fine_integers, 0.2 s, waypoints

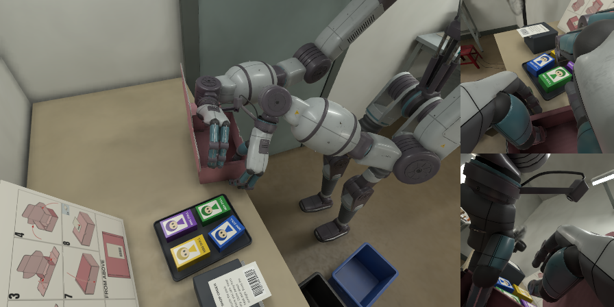R 768 134 934, 25 77 -59, 2 61 79, 26, tips 21 35 153, 30 81 154, 6 81 154. L 704 118 836, 43 -22 -88, -4 -97 23, 26, tips 21 -34 153, 30 -81 154, 6 -81 154. Base. Camera 892 565 1474, -24 -62 -75, -96 28 7
76759,13383,93439,1848,26218,12872,2574,2112,3463,15325,2986,8094,15441,614,8059,15417,70360,11783,83579,28369,226,6442,2645,2115,-3445,15303,2959,-8122,15435,579,-8136,15438,0,0,0

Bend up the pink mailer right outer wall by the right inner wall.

76711,13389,93244,1863,26238,12873,2563,2096,3505,15320,2983,8139,15449,612,8007,15417,70251,11814,83346,28373,222,6391,2585,2142,-3517,15268,2956,-8131,15433,583,-8151,15393,2,3,2
